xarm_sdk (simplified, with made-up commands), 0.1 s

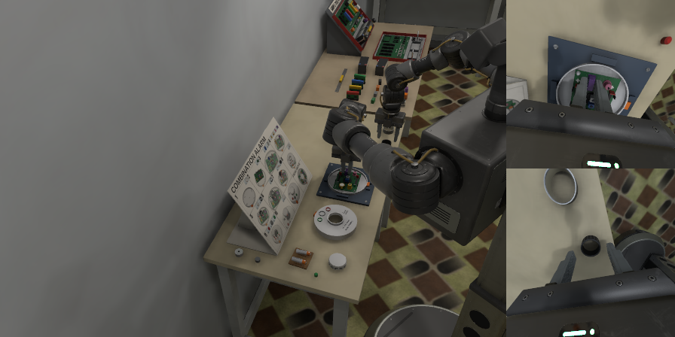R 586 -321 50, 1 0 -100, -91 -42 -1, 58. L 562 -57 40, 4 -5 -100, -86 -52 0, 14. Base. Camera -350 964 1227, 64 -41 -65, -60 -79 -9
right.set_servo_cartesian([585.8, -321.2, 50.3, -179.7, -0.1, -65.1])
right.set_gripper_position(448)
left.set_servo_cartesian([561.9, -56.9, 40.3, -179.8, -3.6, -58.8])
left.set_gripper_position(107)
base.move(0.0, 0.0, 0.0)

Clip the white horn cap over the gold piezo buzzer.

right.set_servo_cartesian([585.7, -321.2, 50.5, -179.7, -0.1, -65.1])
left.set_servo_cartesian([562.1, -57.0, 46.1, -179.8, -3.6, -58.8])
